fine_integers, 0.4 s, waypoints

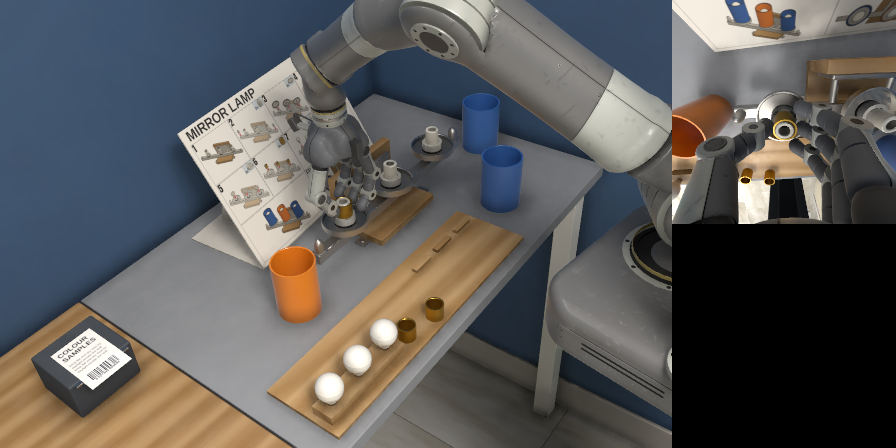R 623 115 132, 0 -4 -100, 7 -100 4, 28, tips 0 -25 176, 30 21 177, 0 26 178, -30 19 177. Base. Camera -240 796 948, 62 -48 -62, -66 -74 -9
62322,11468,13232,31005,1041,-42,2787,0,-2534,17611,3034,2083,17742,0,2583,17843,-3034,1899,17739,0,0,0

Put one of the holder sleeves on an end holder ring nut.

62320,11493,14453,31002,1043,-43,3572,0,-2974,17633,3034,2521,17744,0,3045,17883,-3034,2405,17740,-9,0,-2
